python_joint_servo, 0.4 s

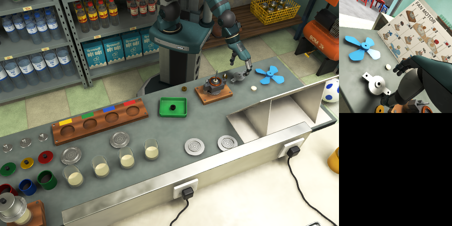R joints -64 7 121 15 -1, 265 448 884, 0 -1 -100, 44 90 -1, 71, tips 15 4 124, 24 90 125, 7 90 125. Torso joints 471. Base. Camera 1287 560 1784, -56 -26 -79, -42 91 0
arm.servo_j([-1.112, 0.129, 2.120, 0.254, -0.009])
arm.gripper.move(0.071)
arm.move_thumb(0.015, 0.004, 0.124)
arm.move_index(0.024, 0.090, 0.125)
arm.move_middle(0.007, 0.090, 0.125)
torso.move(0.471)
base.move(0.000, 0.000, 0.000)

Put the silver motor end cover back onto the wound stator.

arm.servo_j([-1.151, 0.170, 2.142, 0.187, 0.007])
arm.move_thumb(0.015, 0.003, 0.125)
arm.move_index(0.024, 0.091, 0.125)
arm.move_middle(0.007, 0.091, 0.125)
